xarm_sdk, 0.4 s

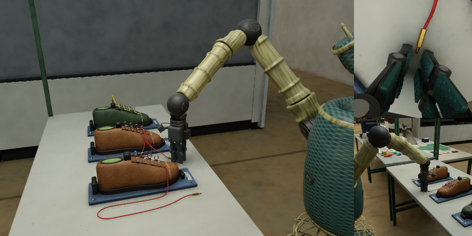R 696 -142 838, 0 0 -100, -51 -86 0, 16. Camera 767 969 1426, -6 -94 -35, -100 7 -1
arm.set_servo_cartesian([696.0, -142.1, 838.1, 179.9, -0.2, -30.8])
arm.set_gripper_position(120)

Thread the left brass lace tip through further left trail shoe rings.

arm.set_servo_cartesian([723.3, -157.5, 850.5, 180.2, -3.5, -30.7])
arm.set_gripper_position(150)
